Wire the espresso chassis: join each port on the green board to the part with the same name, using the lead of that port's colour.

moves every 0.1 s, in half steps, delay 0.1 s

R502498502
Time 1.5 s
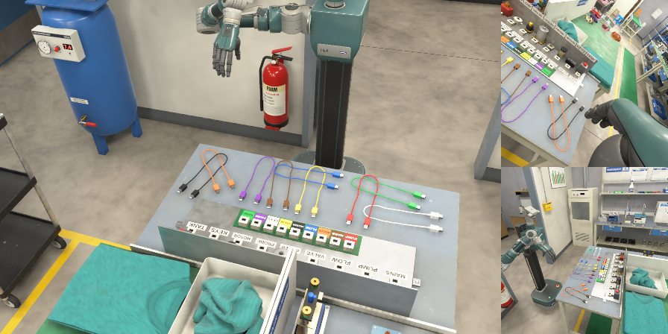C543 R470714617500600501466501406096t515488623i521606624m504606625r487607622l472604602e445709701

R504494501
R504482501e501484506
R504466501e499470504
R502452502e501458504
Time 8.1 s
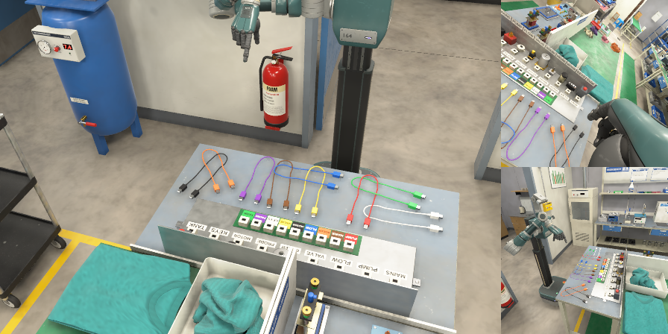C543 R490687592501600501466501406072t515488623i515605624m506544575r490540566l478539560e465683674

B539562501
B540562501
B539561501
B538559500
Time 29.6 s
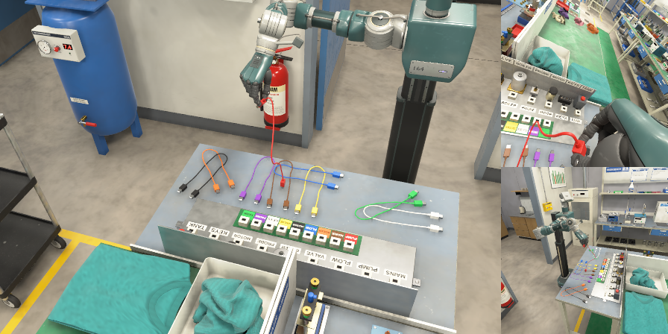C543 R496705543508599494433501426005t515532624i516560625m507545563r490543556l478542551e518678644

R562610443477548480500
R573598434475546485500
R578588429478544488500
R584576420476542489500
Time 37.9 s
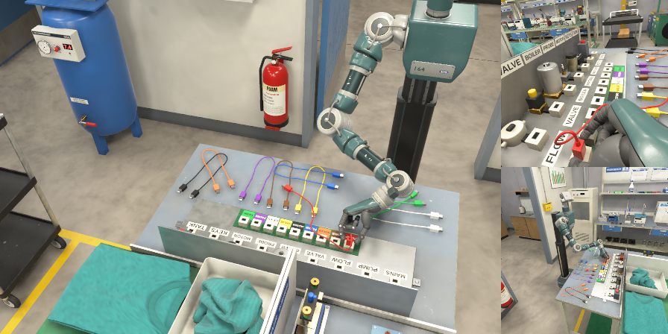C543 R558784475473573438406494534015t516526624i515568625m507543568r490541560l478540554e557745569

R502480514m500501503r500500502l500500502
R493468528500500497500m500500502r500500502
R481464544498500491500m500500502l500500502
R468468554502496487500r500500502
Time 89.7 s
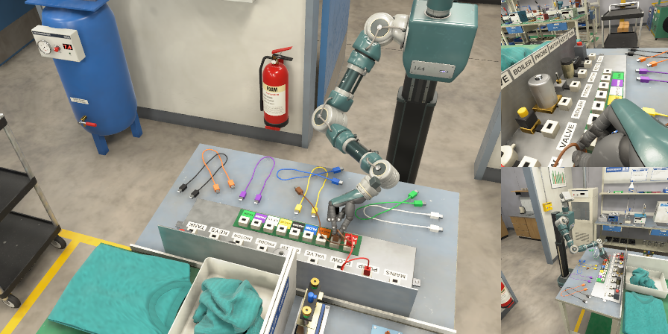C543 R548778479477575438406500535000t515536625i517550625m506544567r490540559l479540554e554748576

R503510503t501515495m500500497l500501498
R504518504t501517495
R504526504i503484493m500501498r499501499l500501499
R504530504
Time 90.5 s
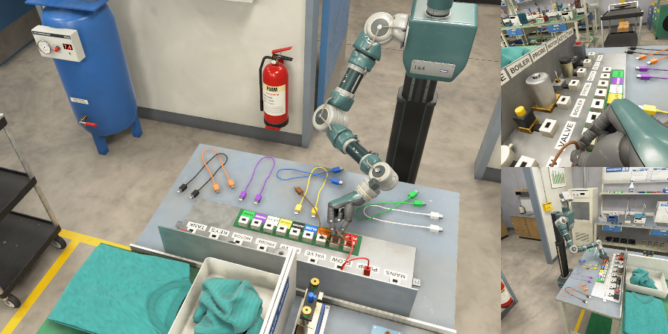C543 R548781479476573436406500535000t518536625i517551625m506545563r490542556l478542551e555748577

R510542505
hold
R510542505
R511542506
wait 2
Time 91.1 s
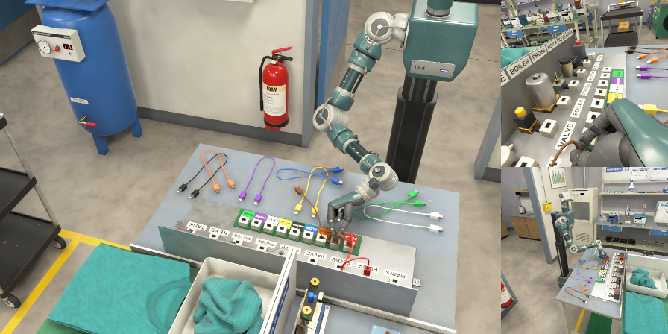C543 R548781479476572435406500535000t519536625i517551625m506545563r490542556l478542551e555749578

R510518502
R507494499
R506484497e492492491
R507478499
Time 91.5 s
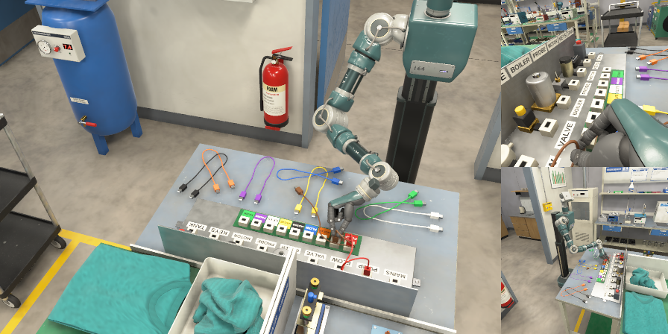C543 R548780479477574437406500535000t517536625i517552626m506545563r490542556l478542551e555749577

R507480502
hold
R506488503t503516494r500501500
hold
R503498503500500500500
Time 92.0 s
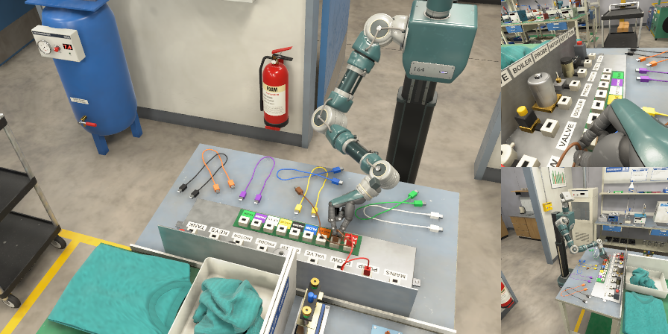C543 R548779479477575438406500535000t513537625i517550625m506545563r490542556l478542551e554748576

hold
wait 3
R501498501
hold
hold
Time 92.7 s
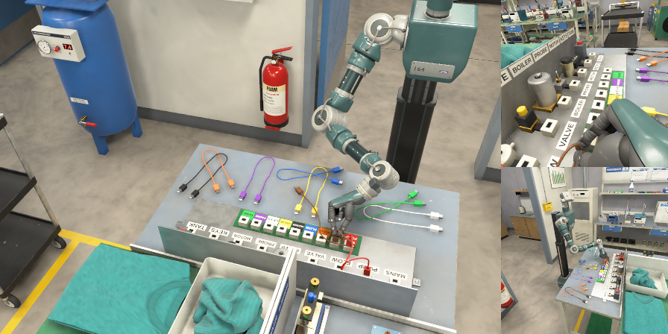C543 R548779478477575438406500535000t513537625i517550625m506545563r490542556l478542551e554748576

hold
hold
R501498501
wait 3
Rt503515495i502486494
Rt503508497i501495498m500499503r500499502l501499502
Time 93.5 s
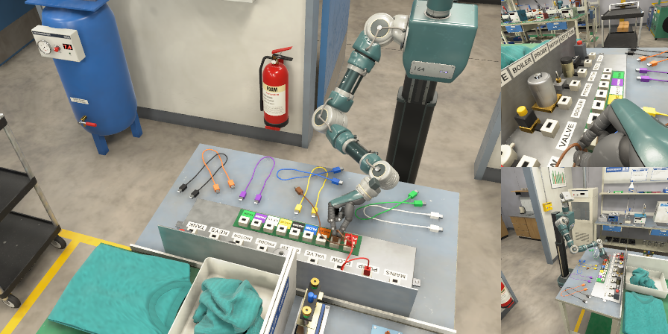C543 R548779478477575438406500535000t513537625i517550625m506545563r490542556l478542551e554748576

Rt501496499i498508500m500498507r500499504l501499503
Rt500489500i493519501m500499507r500499506l501497506
Rt501488500i496519500m500500506r500499504l501498506
Ri497513500m500501505
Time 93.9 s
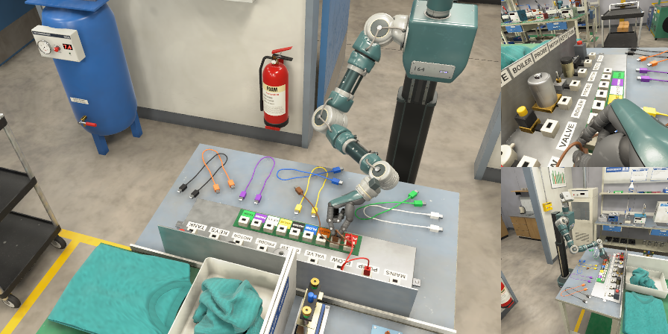C543 R548779478477575438406500535006t515531624i517560625m506543570r490541561l479540556e554748576

Rt500497500i498505500m500500502r500500502l500500502
Ri499500500m500500502r500500502l500500501
R506496503r500500502l500500501
R508482509r500500502
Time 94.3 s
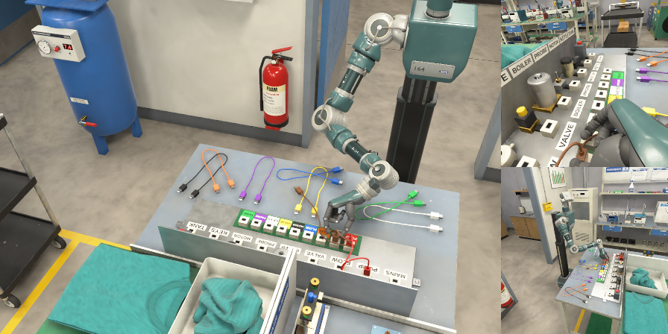C543 R548779479477575438406500535015t515526624i515569625m506543573r490541564l479539559e554748576

R509466513
R509450519
R509438522
R510420523e479484498
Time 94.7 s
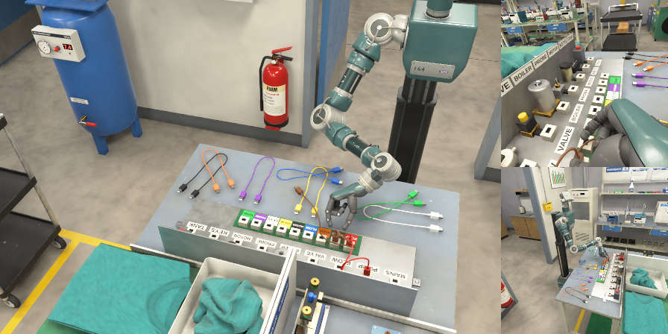C543 R549772481477575438406500535015t515526624i515568625m507543574r490541565l479539560e553747577

R510410523e478480490
R510414520499500501500e482480486
R508432515e489484488
R507462507
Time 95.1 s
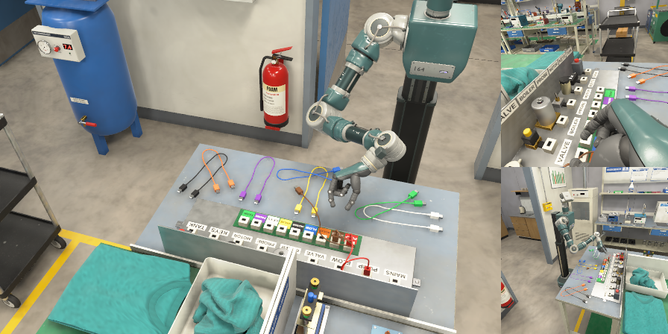C543 R551755485477575438406500534015t515526624i515568625m507543574r490541565l479539560e549744576

R503486503
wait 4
R504500502
hold
hold
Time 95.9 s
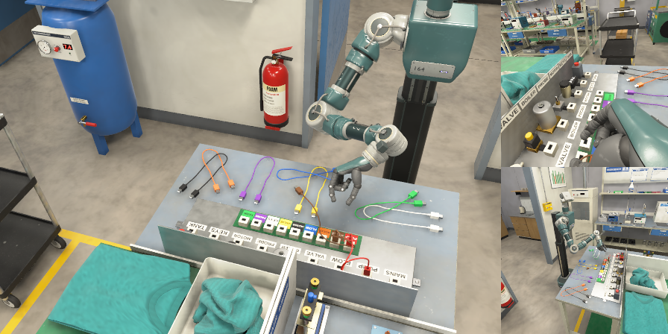C543 R551752486477575438406500535015t515526624i515568625m507543574r490541565l479539560e548743575

hold
B500502500
B500512500
B499528501
B499545501
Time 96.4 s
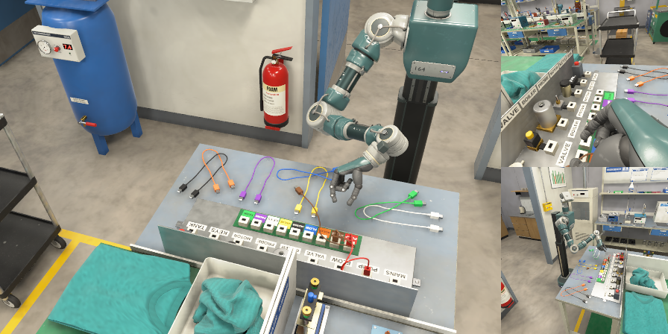C543 R552752486477575438406500535015t515526624i515568625m507543574r490541565l479539560e550743574

B498553502
B498551501
B498539501
B500521500
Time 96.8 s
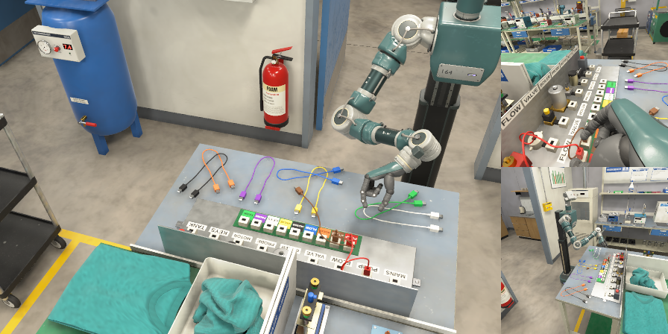C543 R576752478477575438406499534015t515526624i515568625m507543574r490541565l479539560e572743567

hold
hold
R497500503
hold
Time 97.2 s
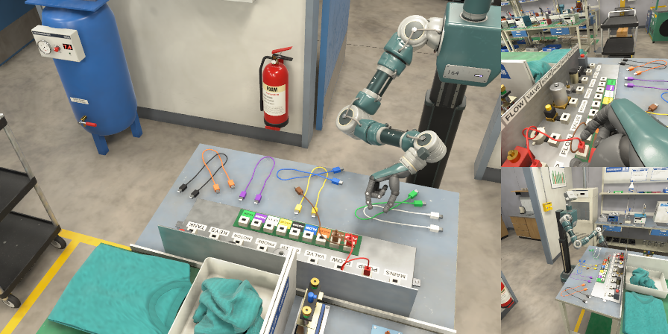C543 R575752478477575438406500534015t515526624i515568625m506543574r490541565l479539560e573743567

hold
hold
hold
hold
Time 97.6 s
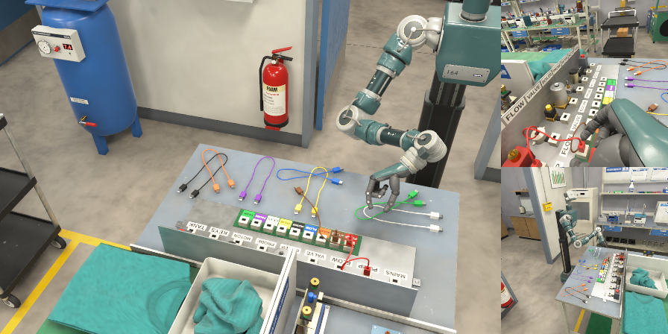C543 R576752478477575438406500534015t515526624i515568625m506543574r490541565l479539560e573743566

hold
hold
R486504515504486499500t500496500i500503500
R465510529513470496500i500504500
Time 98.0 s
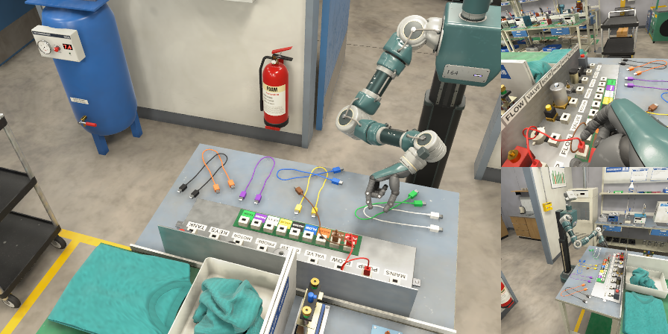C543 R576752478478575438406500534015t515526624i515568625m506543574r490541565l479539560e573743566

R438518551529456496500
R420524564544450495500e410450592
R414528569557452497500e415436582
R416528568562456500500e432434562
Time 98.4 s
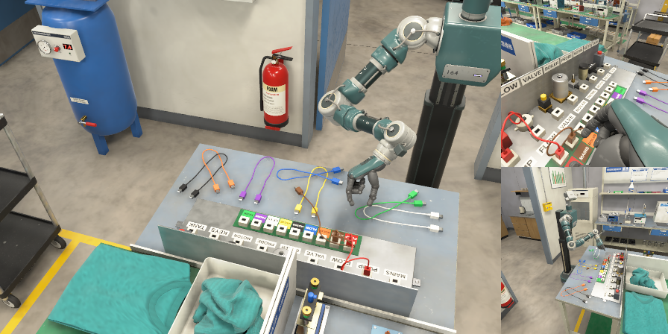C543 R561758491499591458400499500021t515522624i515572625m506543574r490541565l479539560e555735585

R419530565565460506500e450440540
R419534565567464512500e462448526
R419538565569468516500
R419540565568470519500
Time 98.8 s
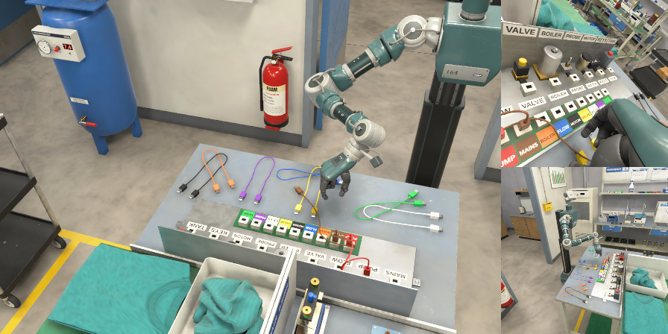C543 R546764504500600498403500476021t515522624i515572625m506543574r490541565l479539560e548726591

R422542565568472525500
R423546567568474528500
R426550567565476530500
R427554566561478531500
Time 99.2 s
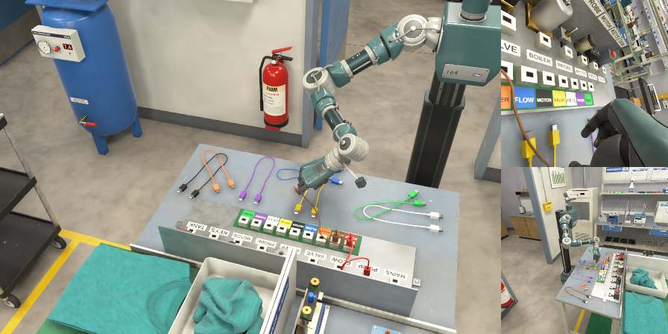C543 R528773519481589542409500458021t515522624i515572625m506543574r490541565l479539560e546721591

R439552558547482528500
R452546546532488520500
R469536531515494511500
R484528518
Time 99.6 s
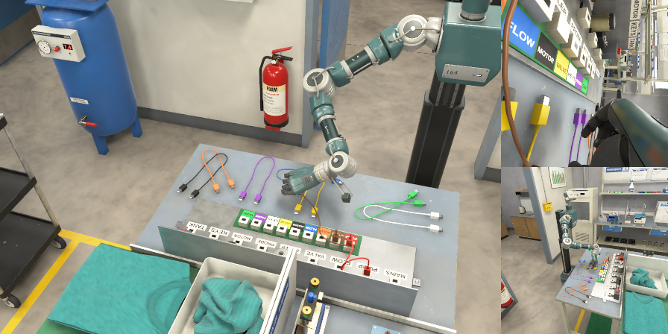C543 R515783531462568563415500448021t515522624i515572625m506543574r490541565l479539560e546722592

R494516508
hold
hold
hold
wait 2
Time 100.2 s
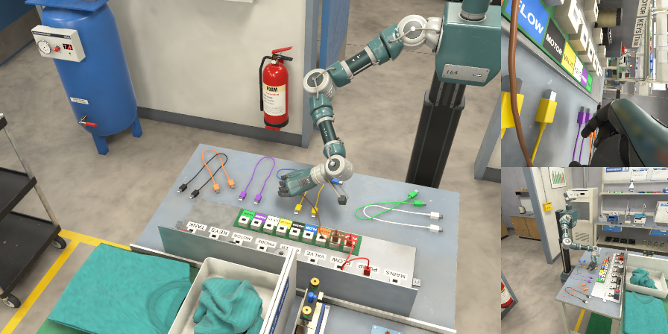C543 R514786532461567563415500447021t515522624i515572625m506543574r490541565l479539560e546723593

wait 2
R522506507500504500500e502502496
R543516515500508500500e504508496
R556514517500508500500
R553508517501508499500t500501500i500499500
R539512513t501505499i501495499
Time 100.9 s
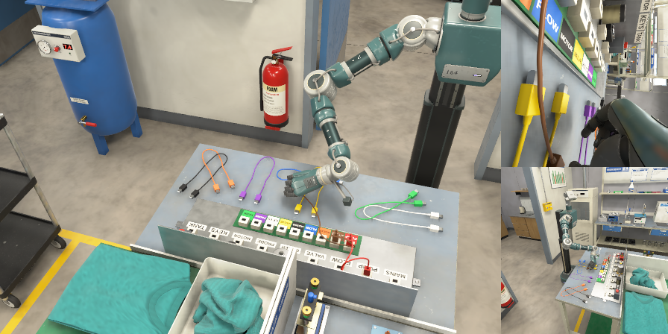C543 R522788535464567565413500451021t515522624i515572625m506543574r490541565l479539560e547725592

R524522508t500501500i500498500
R511522503t500504499i500496499
R504516502t500500501i500500501
R501510501t500501500i500498500
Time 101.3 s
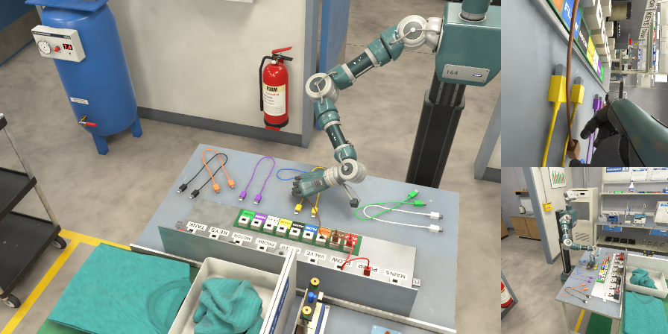C543 R526791536465567566412501453017t515524624i515569625m506543574r490541565l479539560e549727592

R501506501t500505499i500494499m500500498r500500499l500500498
Rt500501500i500498500m500500501r500500501l501500500
Ri500501500m500500501
Rt500499501i500500501l500500501
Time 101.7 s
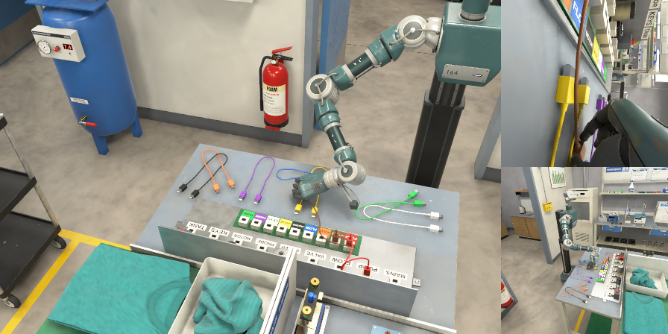C543 R526793536465567566412501453012t515527624i515566625m507543574r490541566l479539559e549728592

Rt500503500i500496500
Rt500504500
Rt500505500i500495500
Ri500496500
Rt500504500i500495500
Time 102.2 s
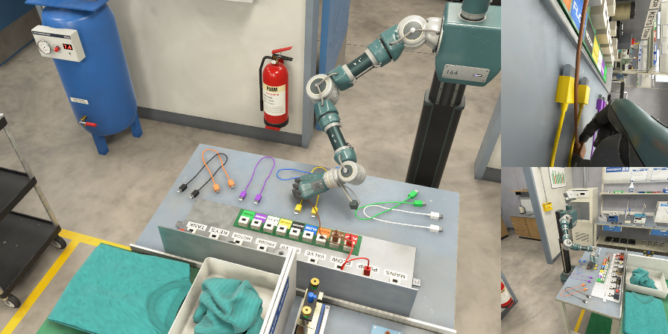C543 R526793536465567566412501453008t515530624i516563625m507543574r490541566l478539560e549728592

Rt500501499i500498499
Rt500506498i501493498m500500499r500500498l501500499
Rt501511497i502489496m500500497r500500497l501500497
Rt501513496i502488496
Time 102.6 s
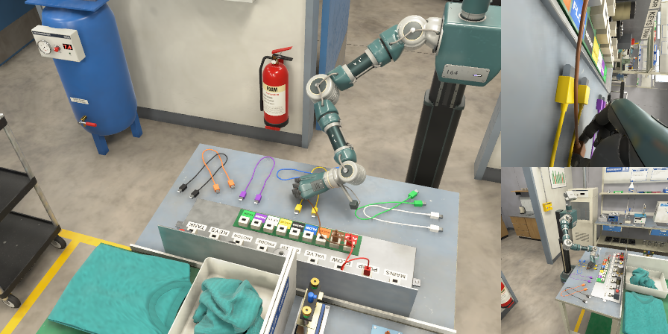C543 R526793536465567566412501453006t515531624i516560625m507544574r490541565l479539559e549728592

Rm500500497r500500497l501500497
Rm500500497r500500497l501500497
Rt501512497m500500497
Rm500500497r500500497l500500498
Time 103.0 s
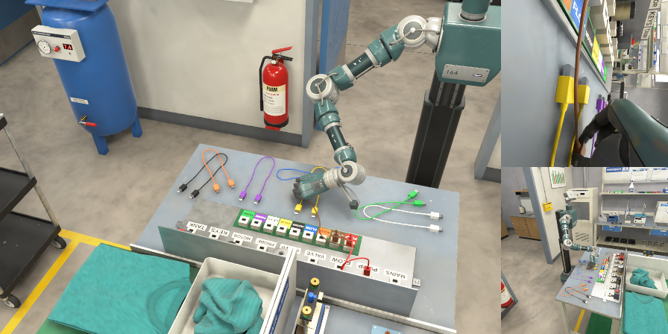C543 R526793536465567566412501453005t515532624i516560625m507544570r490540561l479539555e549728592

Rm500500497l500500498
R503498500
R509486492t501513496i502487496m500500497r500501497l500501498
R515470481m500500497
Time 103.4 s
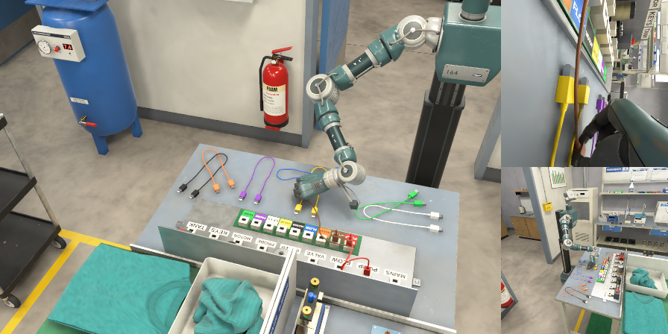C543 R526792536465567566412501453005t515532624i516560625m507544566r490540559l479540553e549727591

R534454454490504495500m500500497
R549448429479508492500m500501498r499501499l500501499
R561450410464512484500
R561456407450516478500
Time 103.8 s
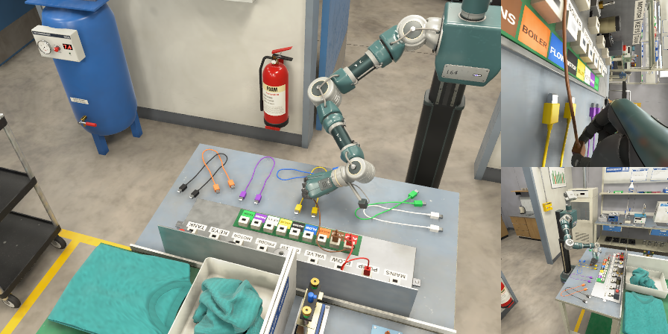C543 R533785525470574560410500456005t515532624i516560625m507544563r490542557l478541551e550728587

R563462408443520476500t502513496r500502499l500501500e513508472
R561468410440522478500e517512474
R563470408440522481500e524518473
R566474409440522481500e528526475
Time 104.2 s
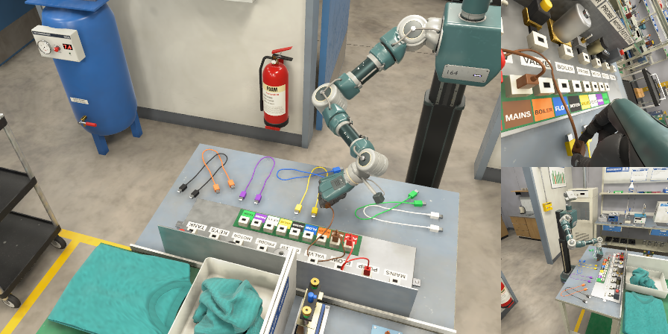C543 R548778502492597523404499471005t515532624i516560625m507545563r490543556l478542551e555731579

R567478407440524484500e534530472
R566482408440526487500e541534471
R566484409439528493500e550534466
R568488409441530494500e557536462
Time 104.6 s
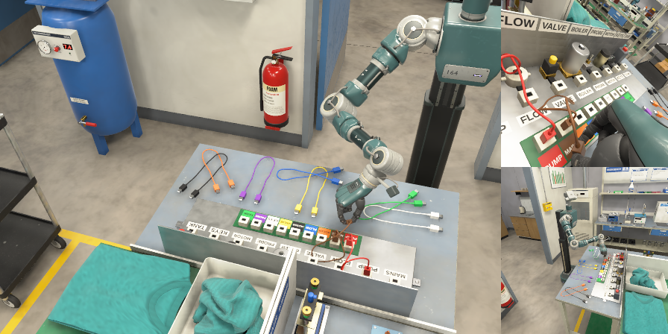C543 R559775483502599487401500486005t515532624i516560625m507545563r490543556l478542551e561736574

R570492407442534498500e569536451
R570494404445538501500e581530440
R572498403449542506500e596520424
R573500402456544508500e609504409
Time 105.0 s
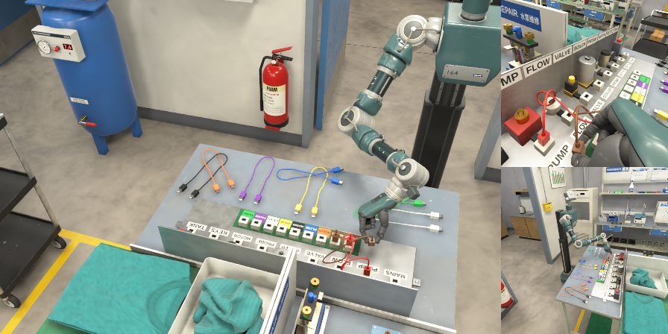C543 R575773460492584447401500515005t515532624i516560625m507545563r490543556l478542551e580743560

R565508411468540507500e608486408
R552508423483532505500
R534512448493518504500
R520514468
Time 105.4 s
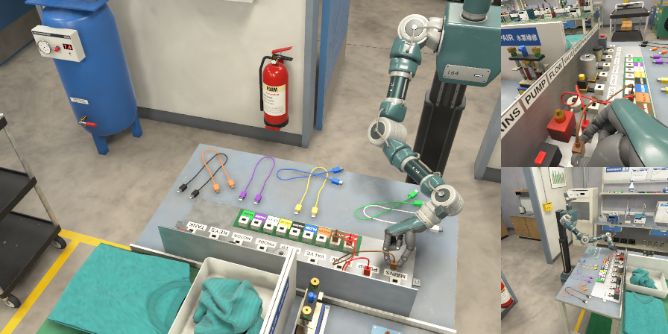C543 R584774444476575438407500536005t516532624i516560625m507545563r490543556l478542551e596740546

R509512486500502500500
hold
hold
hold
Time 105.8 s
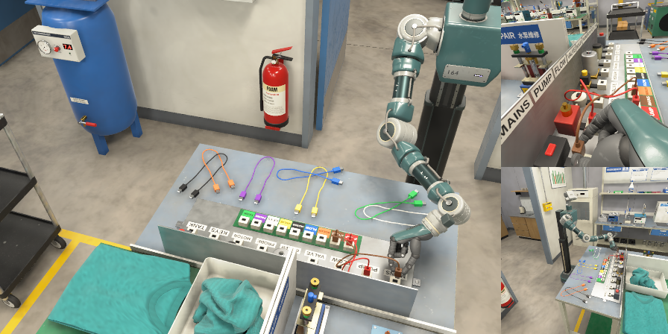C543 R586776441475575439407500538005t516532624i516560625m507545563r490543556l478542551e602738541

R503508503503494506500
R503516503505490512500
R503520503504492510500t501514496i503486495
R504514502
R504512502
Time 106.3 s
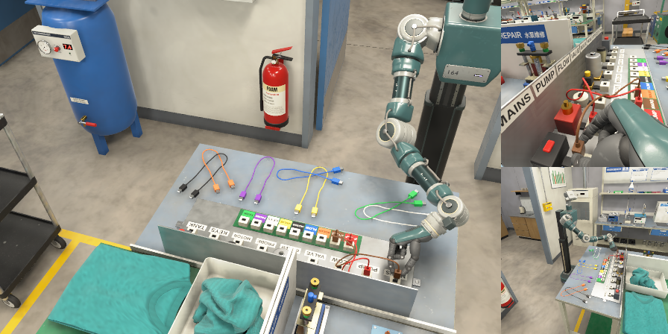C543 R586779441474575439406494533005t516532624i516560625m507545563r490543556l478542551e602738542

R501512501
R501512501
R503510503
R503508503
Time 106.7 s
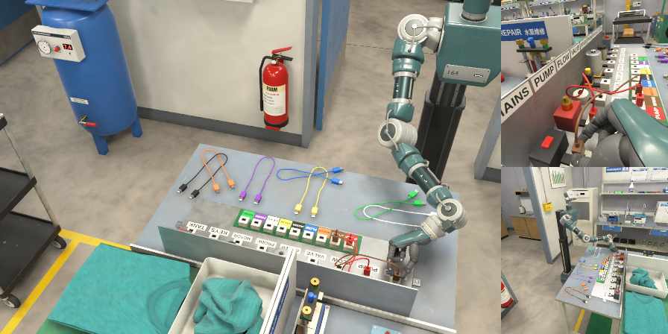C543 R586782441474575439406494533005t516532624i517560626m507545563r490543556l478542551e603739542

hold
hold
hold
hold
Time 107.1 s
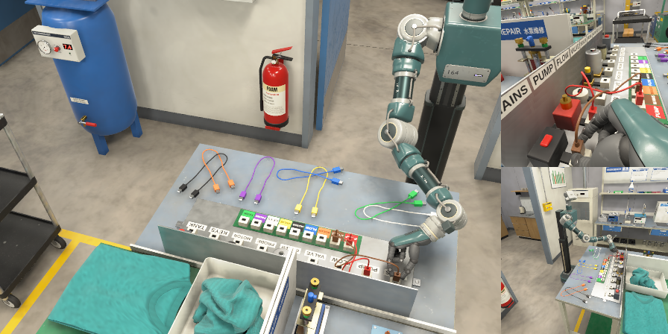C543 R586782442474575439406494533005t516532624i517560625m507545563r490543556l478542551e603739542

hold
hold
hold
R504508502503500503500t502517494i502482493
R504516502t503529488i504471486m500500501r500499501
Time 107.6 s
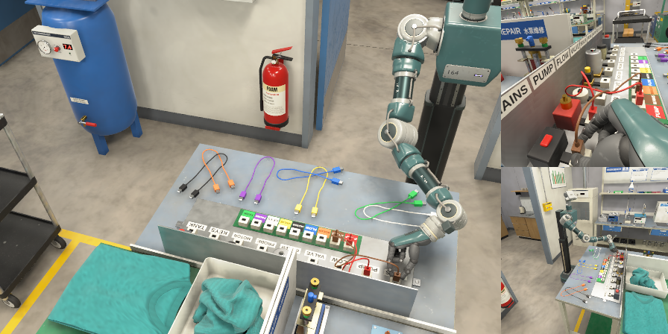C543 R586783442473575439406493533005t516532624i517560625m507545563r490543556l478542551e603739542

R507520502501500504500t504536482i505465480
R506520503501500504500i506465480m499500500
R506522503504500504500i507464480m500500499r500501499
R506520503503500503500e505492490
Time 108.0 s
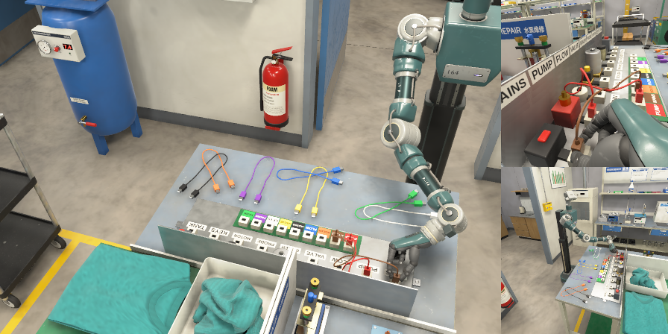C543 R586785442471574440406490533003t518534623i516560625m506545564r490542557l478542551e605739541

R506524503t502534484e500492492
R504526504503500500500e502494493
hold
hold
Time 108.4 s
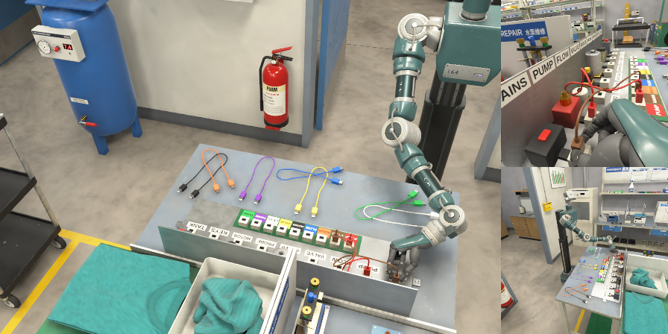C543 R586785442469573439406488533002t519536623i516561626m507545563r490543556l478542551e605737540

R504524504
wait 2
R503508503
R501494501
R501490501t501533483i508462479
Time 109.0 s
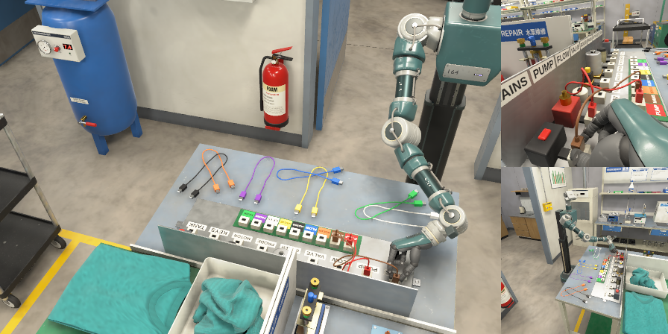C543 R586785442470574440406488533002t520536623i516562626m507545563r490543556l478542551e605737540

R504488502
R504488502
hold
hold
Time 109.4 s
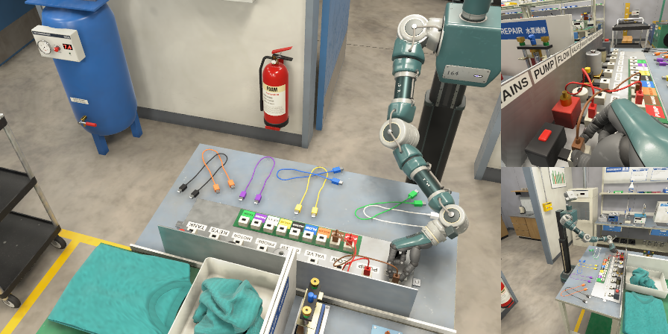C543 R586785441470575441406489533003t518536623i515561626m507545563r490543556l478542551e604737540

R503496503
hold
hold
hold
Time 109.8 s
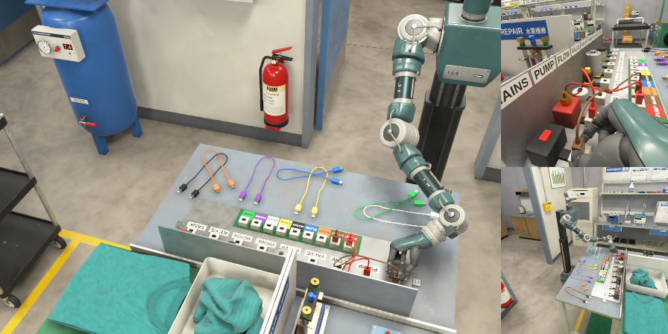C543 R586785441470575441406489533003t517535623i515561626m507545563r490543556l478542551e604737540

Rt502522491i504476490
Rt500504499i500496499
Rt500499500i499501500
R501496501t499499500
